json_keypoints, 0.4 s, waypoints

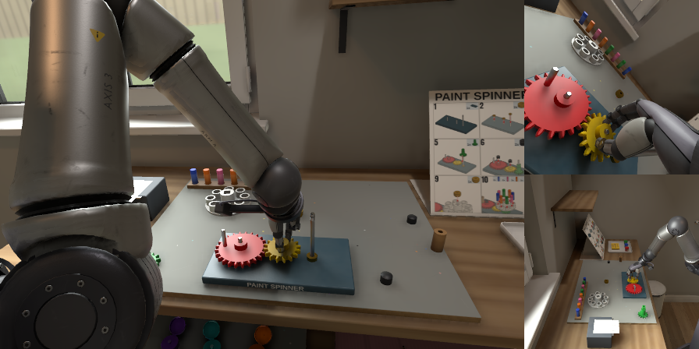R 311 -406 64, 1 1 -100, 85 -52 0, 18, tips 12 23 104, 20 54 105, 5 53 105, -8 37 47. Base. Camera -146 -245 435, 87 -25 -43, -30 -95 -6
{"arm": {"points": [310.3, -407.0, 184.2, 295.1, -395.6, 64.2, 327.7, -415.5, 64.3], "thumb": [12.5, 22.7, 104.2], "index": [20.0, 54.0, 105.3], "middle": [4.6, 53.1, 104.9], "ring": [-8.4, 36.6, 46.6]}, "base": [0.0, 0.0, 0.000]}

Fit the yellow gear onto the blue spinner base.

{"arm": {"points": [310.4, -407.5, 178.3, 301.6, -400.0, 58.3, 321.4, -412.1, 58.3], "thumb": [12.9, 33.3, 101.8], "index": [19.1, 47.5, 103.3], "middle": [4.5, 48.8, 103.2], "ring": [-8.4, 35.8, 47.3]}}
